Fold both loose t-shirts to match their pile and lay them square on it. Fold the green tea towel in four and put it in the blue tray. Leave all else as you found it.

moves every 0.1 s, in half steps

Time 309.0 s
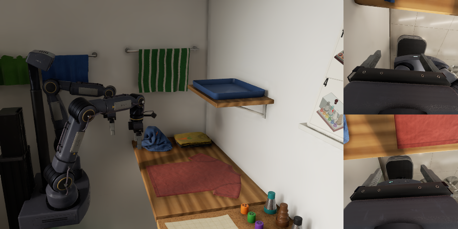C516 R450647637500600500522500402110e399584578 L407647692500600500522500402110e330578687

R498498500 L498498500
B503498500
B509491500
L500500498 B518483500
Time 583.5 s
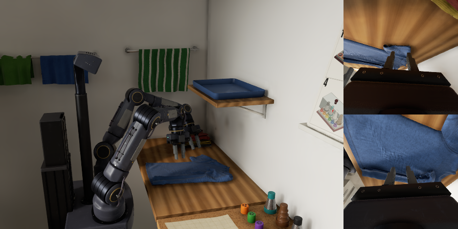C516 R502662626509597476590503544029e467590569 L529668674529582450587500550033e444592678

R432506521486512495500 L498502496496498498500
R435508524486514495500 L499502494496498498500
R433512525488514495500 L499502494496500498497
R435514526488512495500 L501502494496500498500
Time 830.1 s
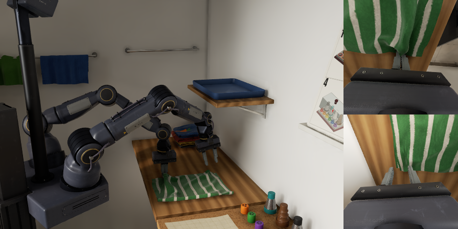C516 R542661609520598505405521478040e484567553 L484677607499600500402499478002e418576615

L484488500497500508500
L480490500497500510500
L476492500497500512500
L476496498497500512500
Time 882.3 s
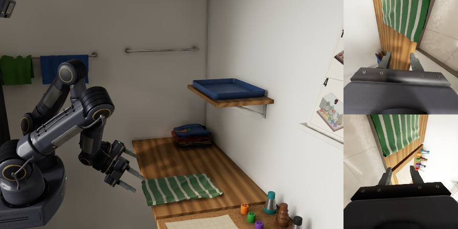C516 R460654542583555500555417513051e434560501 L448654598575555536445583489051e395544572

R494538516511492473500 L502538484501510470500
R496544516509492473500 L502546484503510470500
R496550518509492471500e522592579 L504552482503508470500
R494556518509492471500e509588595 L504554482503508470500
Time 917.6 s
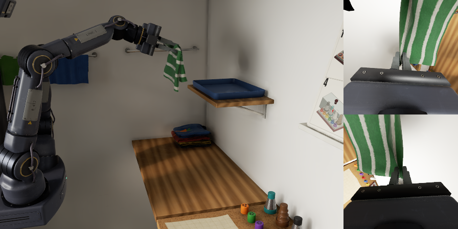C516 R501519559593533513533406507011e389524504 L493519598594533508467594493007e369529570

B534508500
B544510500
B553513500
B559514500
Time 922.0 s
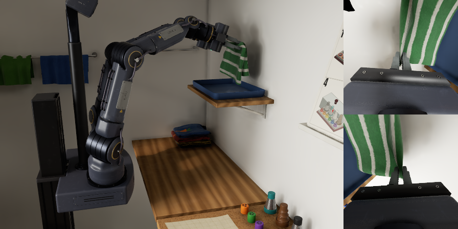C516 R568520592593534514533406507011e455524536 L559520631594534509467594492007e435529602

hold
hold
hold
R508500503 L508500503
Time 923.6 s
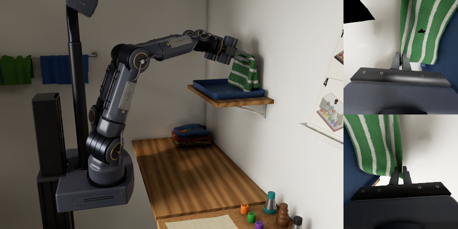C516 R578533594593533514533406507011e460526540 L569533633594533509467594493007e441531603

R470530495499500508500 L470528495499500508500
R467526493499500510500 L466526495499498508500
R465526492497500510500 L465526492497498508500
R467528493497500510500 L467526493497500510500
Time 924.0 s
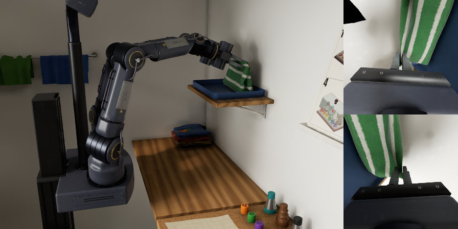C516 R571540592591540513539408509011e456524537 L563540631592539509462592491006e435529601

R469528493497500510500 L468528495497500512500
R469528493497500512500 L470528495497500512500
R471526493497500512500 L468526495499500510500e487500489
R469526493499500512500 L466526495499500512500
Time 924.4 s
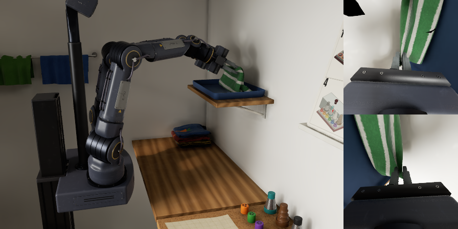C516 R565547591587547513546412511011e453523533 L556547630588547507454588489006e431528599

R469528493499500512500 L469526493497500512500
R469528493497500512500 L469526493497500512500
R468526495497500512500 L468528495497500512500
R466528495497500512500 L468528495497500512500
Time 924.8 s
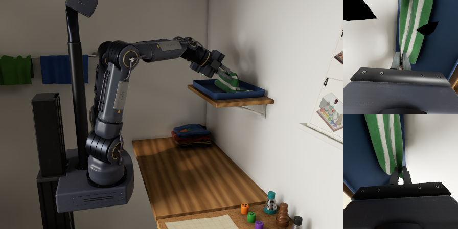C516 R560552590584554512552416512011e451523530 L551552628584553506448584488006e427528598

R468528495497500514500 L468528495497500514500
R471528493497500514500 L468528495497500514500
R471530491497500514500 L468528495497500514500
R471528493497500514500 L470526495499500514500
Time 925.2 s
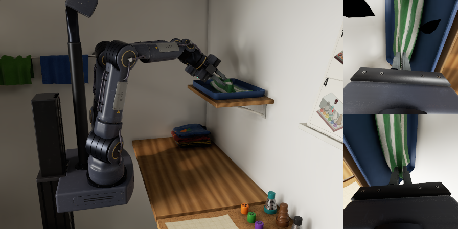C516 R553558588578562511560421514011e450522528 L545558627579561505440579486004e424527598

R471524493497500514500 L470526495499500514497e497504490
R477520494497502510500 L476520496497500510500
R484514496499502508500 L482514496497500508500
R490508499 L490508499
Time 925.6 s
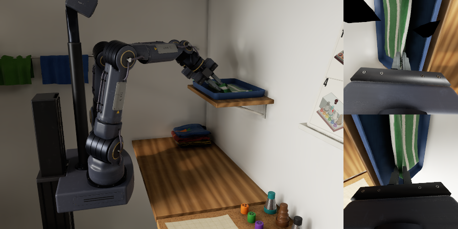C516 R548564587572569509567428515011e450522527 L539564626573568504433572485004e423528596

hold
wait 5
L496498502
L496500502
L496500502
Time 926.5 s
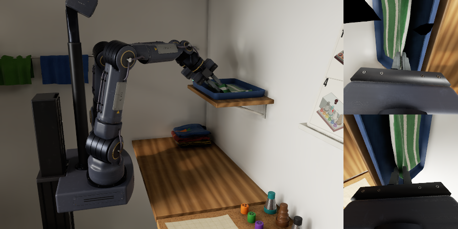C516 R548564587572569509568428515011e450522527 L539564626573569504432572485004e423528596

hold
hold
R494500497500500502500 L492500501500500502500
R490500497498500504500 L488500499500500504500
R488500497498500504500 L488500499499500506500
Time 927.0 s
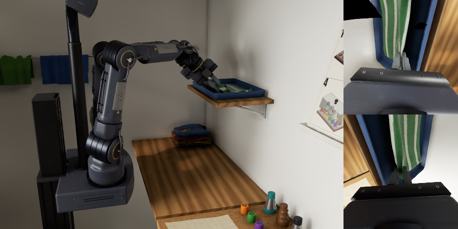C516 R547564587571570509569429515011e450522527 L538565626572570503432571484004e422528596

R490498499500500504510 L490498501499500506510
R496498500500500502503 L496498502
R500496500500500500515 L500496502500500500522
R502494500 L502494500
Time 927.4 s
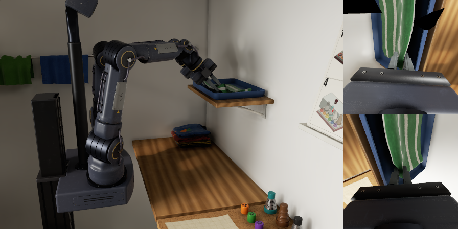C516 R546564586569572508570430516011e450522527 L537564626570571503430569484016e423528596

R502492502500500500519 L502492500500500500511
R500492502 L500492500
R498492502500500500507 L498492500
R496492500
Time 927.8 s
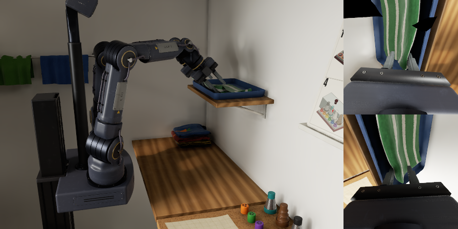C516 R547563587569572508570430516036e450522527 L538563626570571503430569484034e424528597

R496494500 L496494500
R494492499 L494492497
R490490499 L490490497
R486486499 L486486499
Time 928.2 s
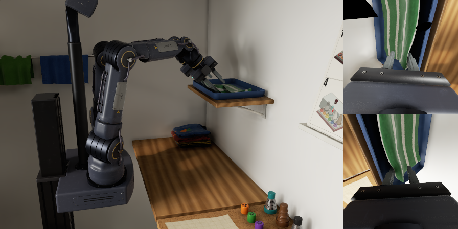C516 R546562586569572509570430516036e450522526 L537562625570571503430570484034e423527597

R480482496 L480482498
R476476496 L476476496
R472472495500500500503 L473472493500500500503e480500494
R470468495 L471470493e481500492
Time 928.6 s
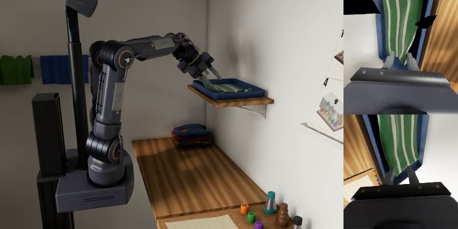C516 R542557586569572509570430516036e448522524 L533557625570571503430569484034e419527596

R469466493500500500509 L469464493500500500511
R467462493500500498500 L466460495500500498500
R465458492500500496511 L464458494500500496511
R463454492501500494500 L463456492501500494500
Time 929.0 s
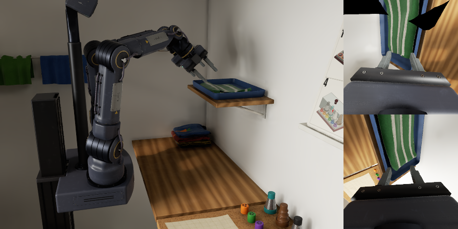C516 R535549584570571509569429516056e444522520 L526549623571570503431570484056e412526596

R462452494501500492512 L463454492503500492512
R464456494501500490500 L465456492503500490500e456496514
R467458493503500490510 L466458495501500490510e453494524
R471464493503500492500 L470464497501500490500e460496516
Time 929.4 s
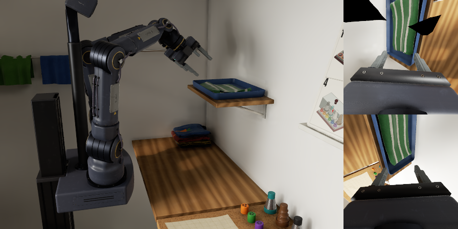C516 R528540582575566510564425514078e441522515 L519540621575566504436575485078e403526599

R474470495501500492507 L474470495503500492507
R480478498501500492500 L480478494503500494500
R486486497501500494500 L486486497501500494500
R492494499 L492492499
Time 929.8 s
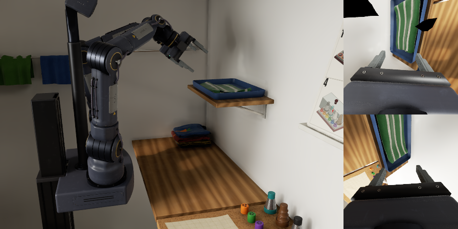C516 R524535582578562511560422514085e440523512 L515535620578562505439578486085e398526599

hold
hold
R498498500
hold
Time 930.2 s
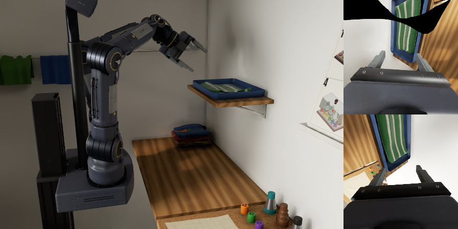C516 R524534581578561511560421514085e440523511 L515534620579561505440579486085e397526599

hold
hold
hold
hold
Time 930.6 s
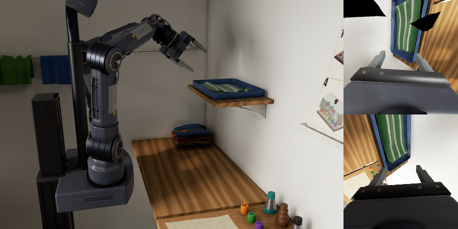C516 R524534581578561511560421514085e440523511 L515534620579561505440579486085e397526599

done
